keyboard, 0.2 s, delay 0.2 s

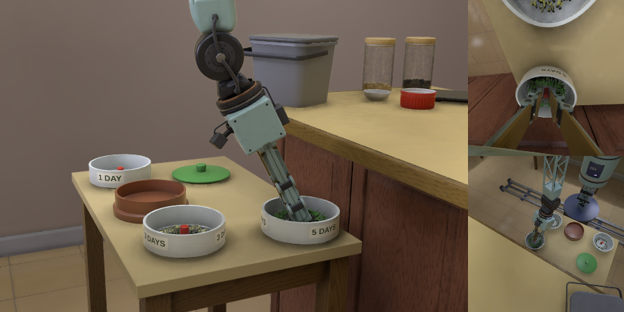R 126 392 1032, 45 89 7, -16 1 99, 22. Camera 437, 0 27 96, 100 -1 0

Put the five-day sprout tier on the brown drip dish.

> a1 r16 w2 l1
